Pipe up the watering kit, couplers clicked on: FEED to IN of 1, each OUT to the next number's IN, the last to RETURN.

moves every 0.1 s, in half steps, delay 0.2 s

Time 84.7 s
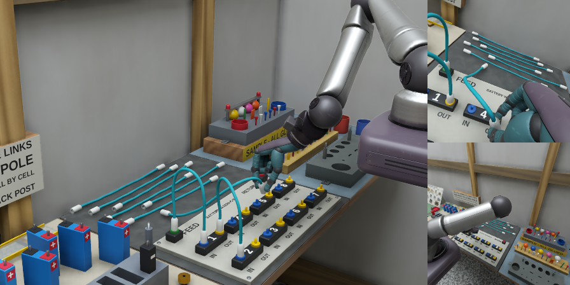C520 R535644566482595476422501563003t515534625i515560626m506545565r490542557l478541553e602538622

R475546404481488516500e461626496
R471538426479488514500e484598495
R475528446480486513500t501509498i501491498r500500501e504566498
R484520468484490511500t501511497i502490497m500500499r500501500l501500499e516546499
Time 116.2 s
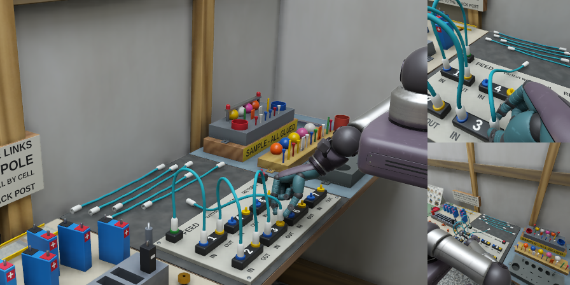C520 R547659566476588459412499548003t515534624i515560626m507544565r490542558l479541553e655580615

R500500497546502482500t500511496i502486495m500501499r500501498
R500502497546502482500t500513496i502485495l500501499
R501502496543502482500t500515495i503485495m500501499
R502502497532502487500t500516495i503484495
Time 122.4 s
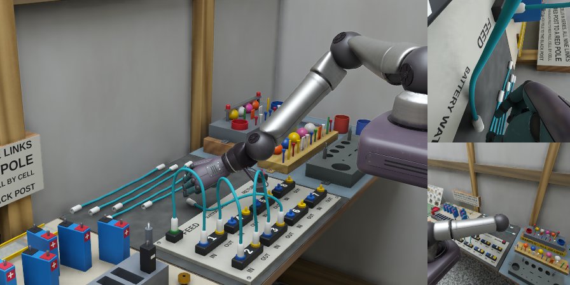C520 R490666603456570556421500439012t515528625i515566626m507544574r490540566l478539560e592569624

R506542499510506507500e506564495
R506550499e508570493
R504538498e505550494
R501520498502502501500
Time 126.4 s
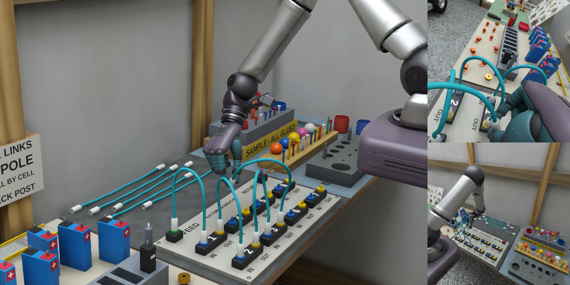C520 R515639561525595481431504428004t515534624i515560626m507545563r489542556l478542551e565516593

R500556517480478480500t502512496i502488496m500501499r500501499l500500499
R502530511488486486500t502513496i502487496l500501499
Rt501509498i501491498
R503500502498498499500t501507498i501492498
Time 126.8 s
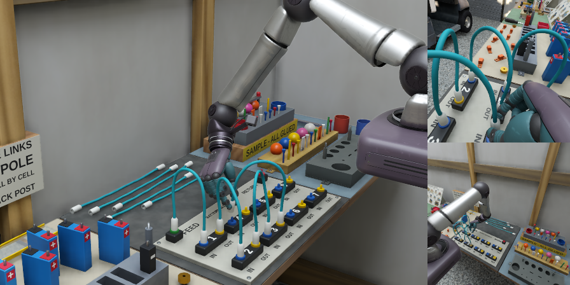C520 R515654565541587472442501418003t516534624i516559626m507544564r490543557l478541552e555537598

R503498500m500499501r500499501l501499501
hold
Rm500499502
hold
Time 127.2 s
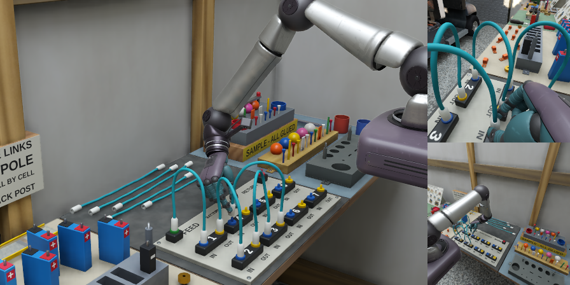C520 R515656566544585471445500416003t516534624i516560626m507544564r490542557l479541552e553541597

R504504501
R507508500
R507514500
R504516501500500503500
R503510500506500515500
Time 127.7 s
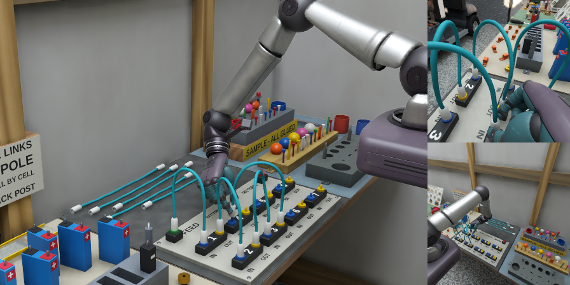C520 R516657566544585471445500416003t516534624i516560626m507544565r490542557l479541552e553541598

R504504501514502528500
R507498500520502537500t499508498i501491497l500500501e537456518
R508498499522502541500t499510498i501490497m500501499l500501500
R507498500522502544500t499511497i502488496r500501499
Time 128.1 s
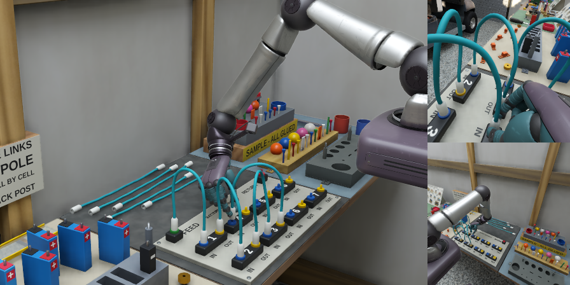C520 R516659566536590475445498417003t517534624i516560626m507544565r490542557l479541552e555541599

R507500500522502544500t499513496i502487496m500501498l500501499
R507500500522502544500t499514495i502486495
R506500499522502541500t499515495i502484494r500500499
R503500500516502529500
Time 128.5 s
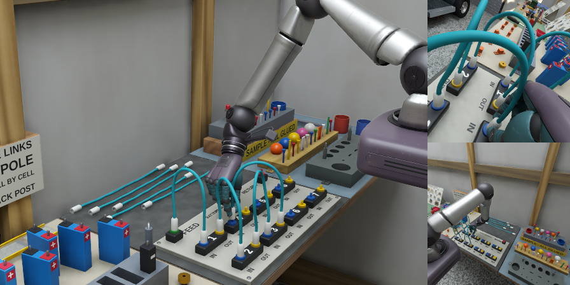C520 R516659566512598486445495417003t516534625i516560626m507545564r490543557l478542552e564534604

hold
hold
hold
hold
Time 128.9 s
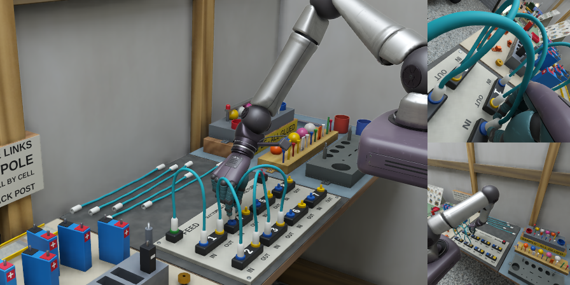C520 R516659566497600494445493417003t517534624i516559626m507545563r490543556l478542551e573535611

R502502501t501524490i504476489m500500501
R503506500t503535483i507465481
R504512501t503536482i506464480
R503520500i505464479m500500499
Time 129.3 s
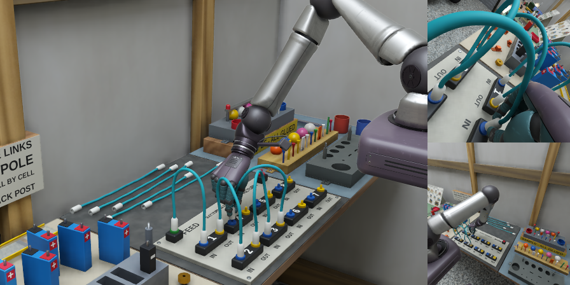C520 R516659566497600494445493417002t517535624i518559626m507545564r490543556l478542551e573535611

R502528501t504536482
R500530503
R500528503
hold
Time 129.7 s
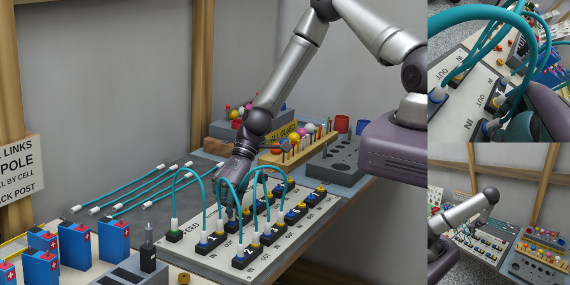C520 R517660565496600494445493417001t515535624i516559625m507545563r490543556l478542551e574537612

hold
R498510503t504533484i507466482
R498502503t502526489i505473488l500500499
R499494502t502520493i504479492
R503488500t501516495i503482494
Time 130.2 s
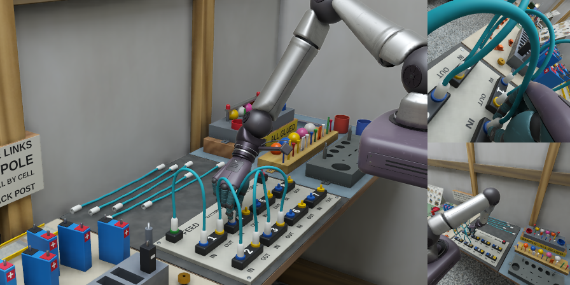C520 R517661565496600494445493417002t516535624i516559625m507545563r490543556l478542551e574538612

R504488498t500514496i500485495
Rt500512496i497487495
Rt501511497i499488496
Rt502510497i501489496
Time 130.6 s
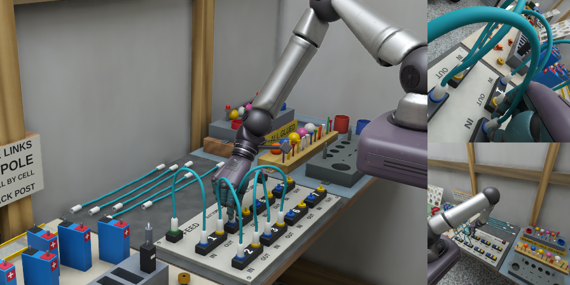C520 R517661565497600494445493417003t515534625i518559626m507545563r490543556l478542550e574537612

Rt502509497i501490496l501500501
Rt501509497i501490497
Rt501507498i501493498m500500501
R498486503504506501500t500502500i500498500m500500501l500500499
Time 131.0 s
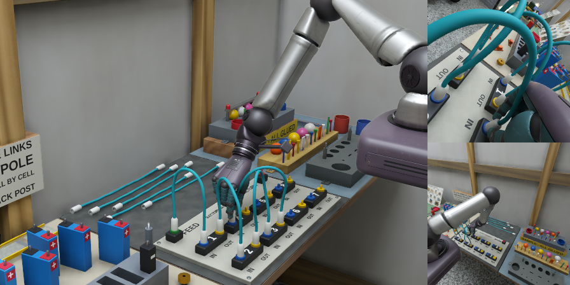C520 R517660565496600494445493417004t515533625i516559626m507545563r490543556l478542551e574536612

R491478506509514502500t500499500i500501500m500500499
R478462519516526502500t500497500i500503500m500500499
R465454534522534504500t500495500i500504500
R454454558525538504500t500494500i500506500m500499505r500500503l501498502
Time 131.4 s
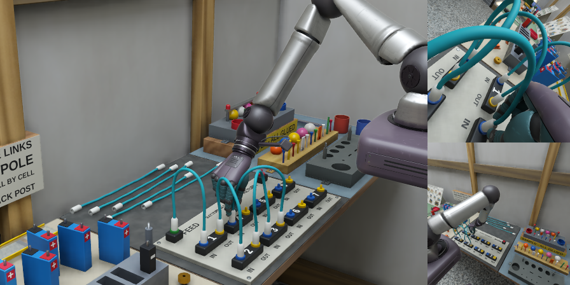C520 R515658566496600497441495419006t515532625i516561626m507545563r490543556l478542550e575534612

R447462580528540503500t500497499i499504499m500499504r500499504l501498505
R451476598526542502500i499502499m499499507r500498507l501497505
R458488609528542503500m499498505l500499505
R469500614526542505500m500498504r500500503
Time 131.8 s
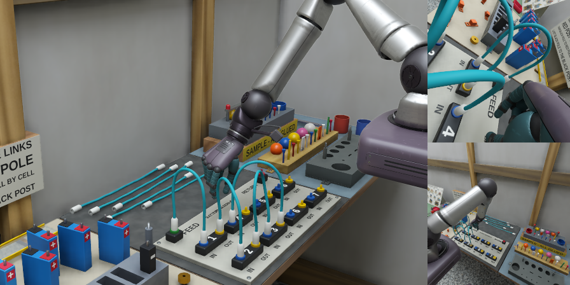C520 R507651577495599513424505435013t515527624i516566626m507544567r490542559l479540554e575526608

R478506616526540505500i500499500m500499503r500500502l500501503
R487510618528540503500r500500502l501500502e497514508
R491510618528540503500m500501502
R495510616528542503500r500499501l500500501
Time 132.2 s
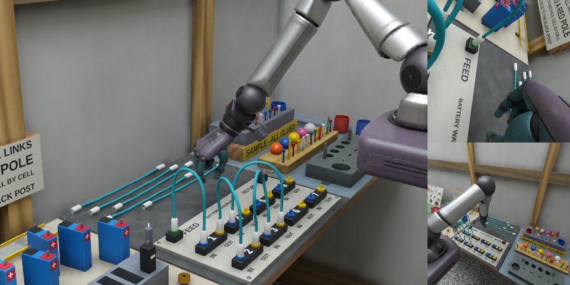C520 R502651598498596529411512457012t515527624i515567625m507542572r490541564l478539558e574523606

R498512619528542503500r500499501l500500501
R501514618528542503500m500501501
R503514620528540503500e487534510
R507514618528540503500e489538512
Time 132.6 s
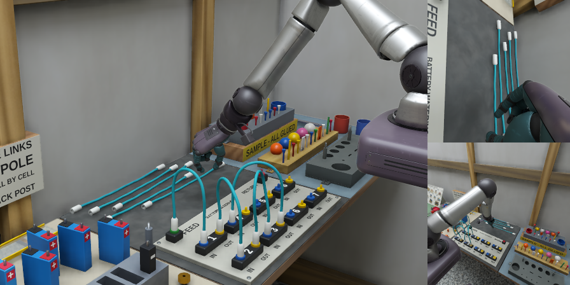C520 R501653619506590543403515483012t515527624i515566625m507543573r490540566l479539560e573527607

R510514620528540503500e484544511
R513514620528540503500e480546507
R514514618528542503500e476550505
R518516616528542503500e475556504
